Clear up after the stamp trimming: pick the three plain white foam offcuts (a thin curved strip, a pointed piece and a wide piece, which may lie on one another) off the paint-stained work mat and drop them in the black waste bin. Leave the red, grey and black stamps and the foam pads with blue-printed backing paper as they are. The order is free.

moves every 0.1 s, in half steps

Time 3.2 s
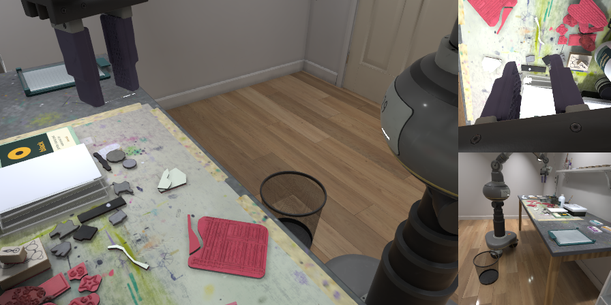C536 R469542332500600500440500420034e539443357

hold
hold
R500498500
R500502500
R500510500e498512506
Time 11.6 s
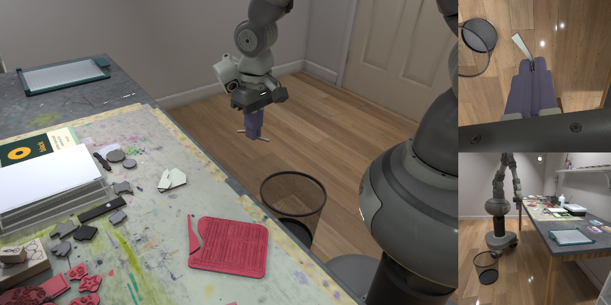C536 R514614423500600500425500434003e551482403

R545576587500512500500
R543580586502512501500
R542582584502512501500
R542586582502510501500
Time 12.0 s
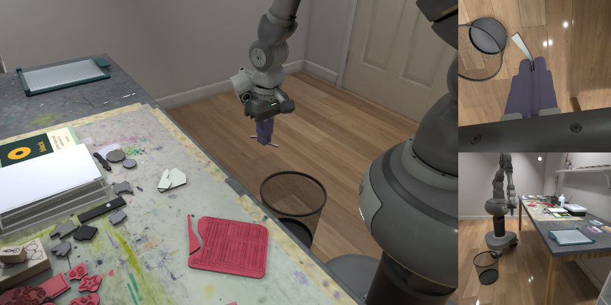C536 R522629439500600500420500440003e548493419

R538588581502510501500
R538590581502512501500
R535590577502512501500
R535592577501510502500
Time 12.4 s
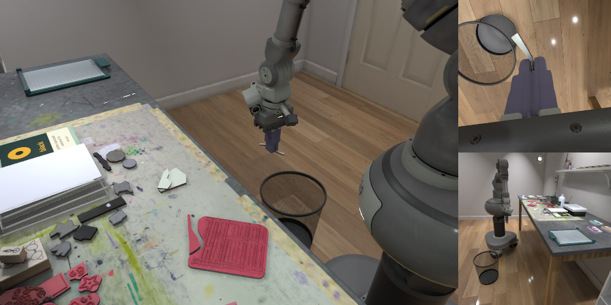C536 R529646454501600500416500446003e547507435

R536592576501510502500
R534594575502510501500
R532594574502510501500
R532596572502510501500
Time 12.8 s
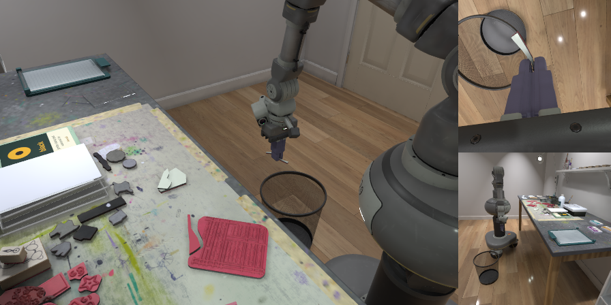C536 R536664468501600500412500452003e550525448

R532598572501510502500
R531600570502508501500
R530600567502508501500
R528602565
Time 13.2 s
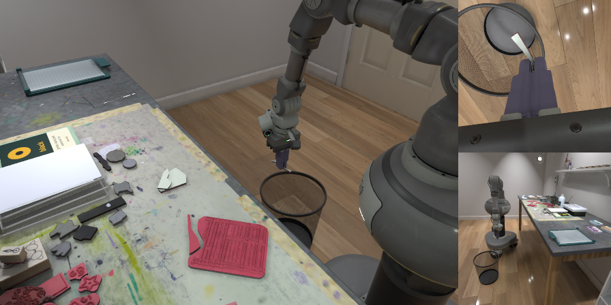C536 R542683481501600499410500457003e555544457

R527604563
R524608559
R522610553
R519610548
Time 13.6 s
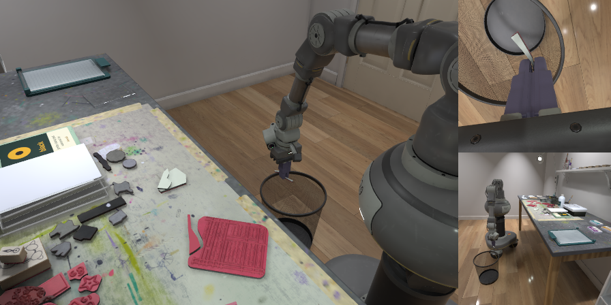C536 R547703492501600499409500458003e562568461

R514602536
R509590526504500501531
R504570514
R502548507
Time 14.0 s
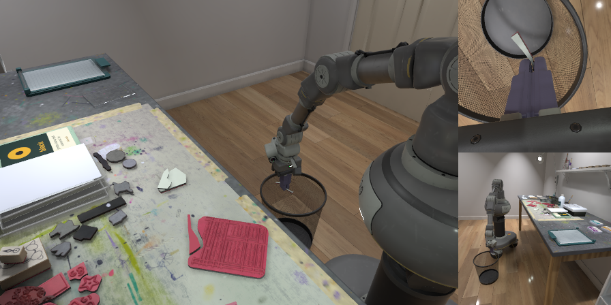C536 R549721497500600499409500458003e568591456

R499526504502500501500
hold
hold
R498498499
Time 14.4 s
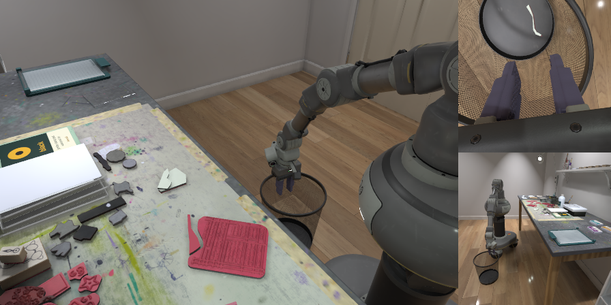C536 R549724498500600500409500458034e569596454

hold
hold
hold
hold
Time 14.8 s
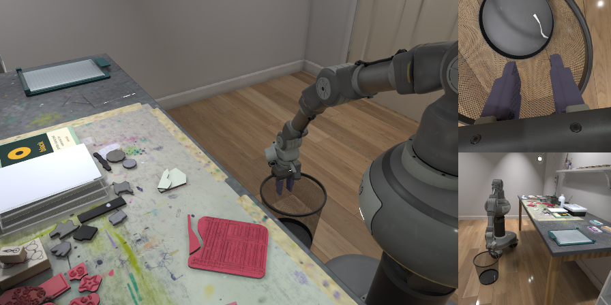C536 R549724498500600500409500458034e569596454

hold
hold
hold
hold
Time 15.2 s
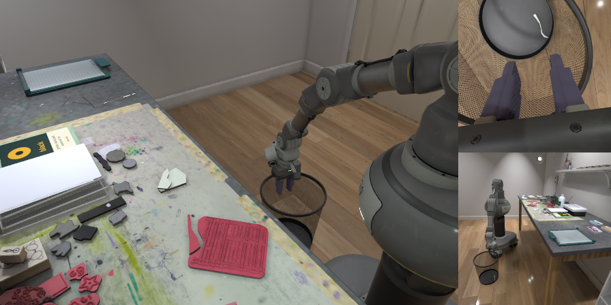C536 R549724498500600500409500458034e569596454

R498478499
R497454497
R491420489
R488400478
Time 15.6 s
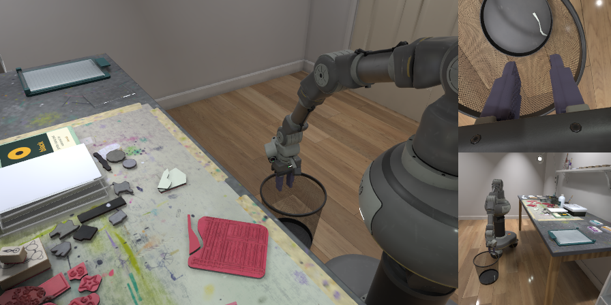C536 R549717497500600501409500458034e566585458

R481386467
R475382459
R469384451
R468386446498502499500
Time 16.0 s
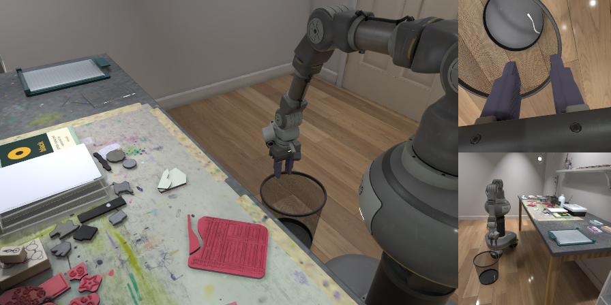C536 R544696490500600501409500458034e559559460

R465390441498506499500
R462390438498508499508
R461392436496510499500
R459394435496510499500
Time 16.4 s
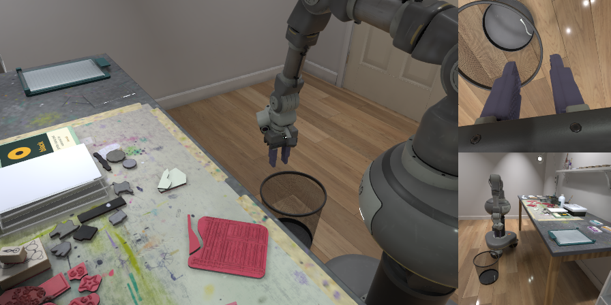C536 R538675479499600501407500462034e552537454

R460396433496510499500
R458398431498510499500
R456400430498512499500
R456400430498512499500
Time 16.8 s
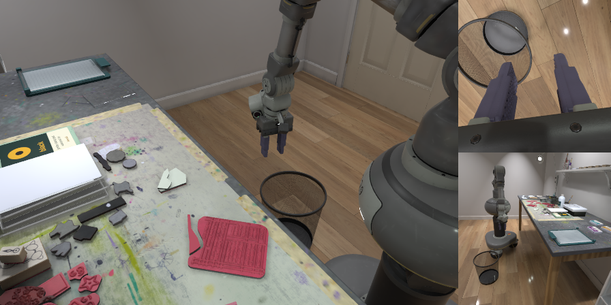C536 R530656467499600501405500469042e547518443

R455400428498512499500
R456402426498512499500e488416417
R452404425499512498500e491422414
R452406425499512498500e496426411
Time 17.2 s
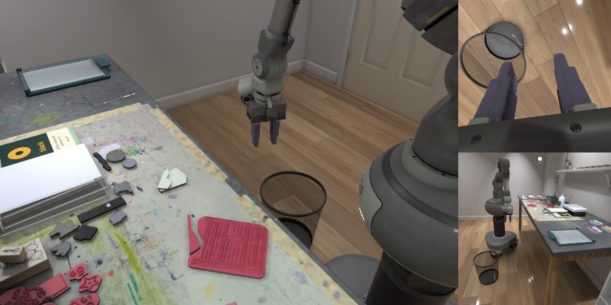C536 R522638453499600501403500476042e545502427

R450408424498512499500e499432406
R448408422498512499500e504438405
R447412419498514499500
R446414417500514500500
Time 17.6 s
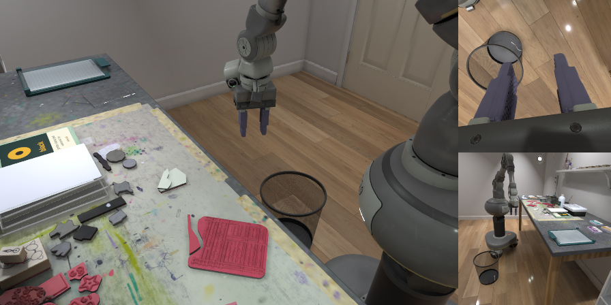C536 R513621439500600500401500484042e545490410

R442420416500512500500
R441424413501512498500
R435430409499512498500
R432438406498512499500
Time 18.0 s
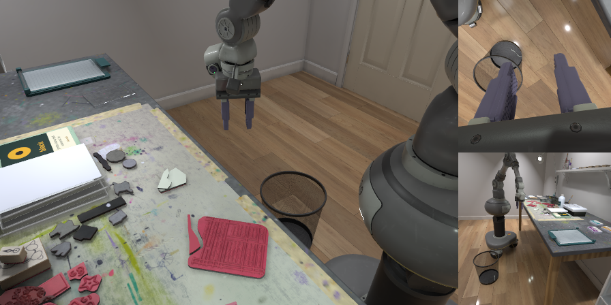C536 R502607423500600501400500493042e548483394

R430448406498512499500
R426458405500512500500
R423470402500510500500
R421478401500510500500
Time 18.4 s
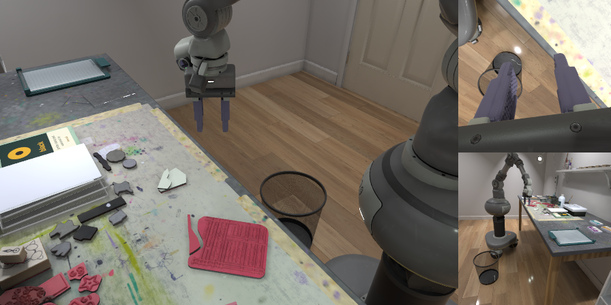C536 R489598405500600501400500500042e547482382

R421488401498510499500
R423494403500510500500
R429500412499510502500
R438502423499510502500
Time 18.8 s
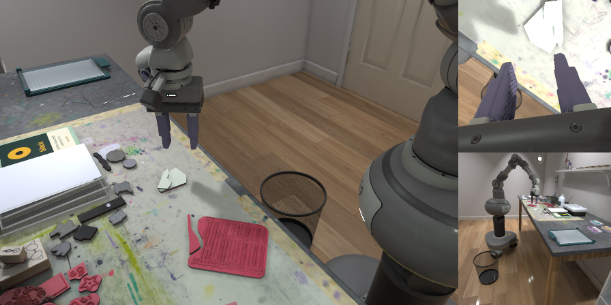C536 R474597387501600501400501507042e541488373

R452502444
R468502461
R483500480
R494500492
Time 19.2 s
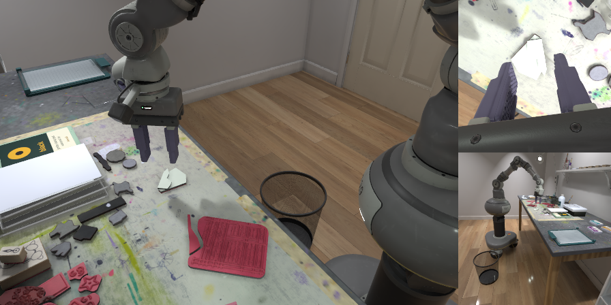C536 R467597379500600500400500510042e537492369

hold
hold
R501514504
R503530509
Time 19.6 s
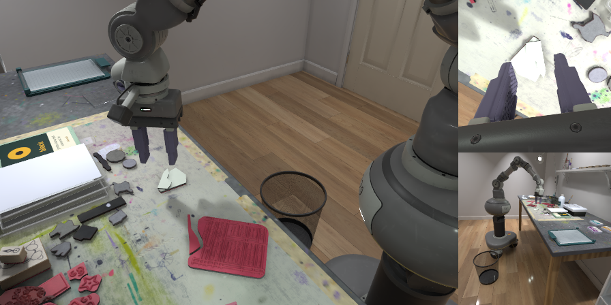C536 R467599379500600500400500510042e537492369

R504550514
R502558513
R503558509
R502550507500498500500
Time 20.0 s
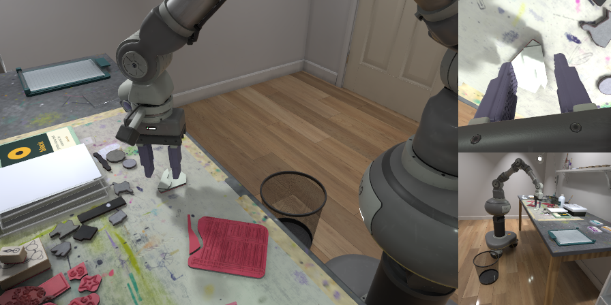C536 R468609381500600500400500510042e533496370

R501538502
R499526502
R500518500
R502510501
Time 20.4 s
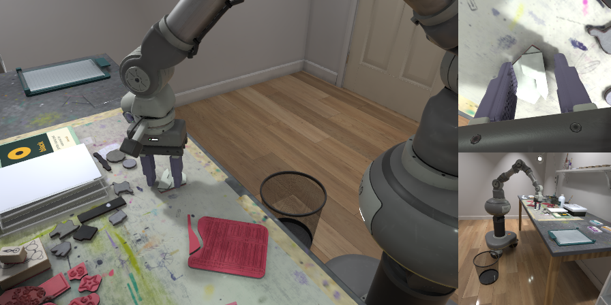C536 R468614381500600500400500509042e530499370

R502506501
R502506501500500500477
hold
hold
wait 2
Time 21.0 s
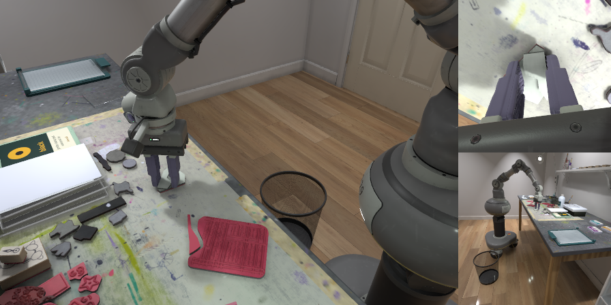C536 R468614382500600500400500509022e530499370

R498506499
R498504499
R498498499
R498490499500500500494
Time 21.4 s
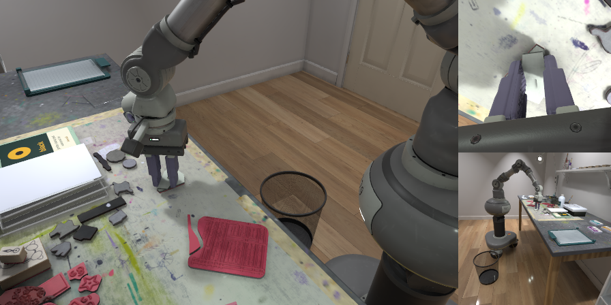C536 R468614382500600500400500509023e530499370

R500476500
R502462501
R506444506
R509432513
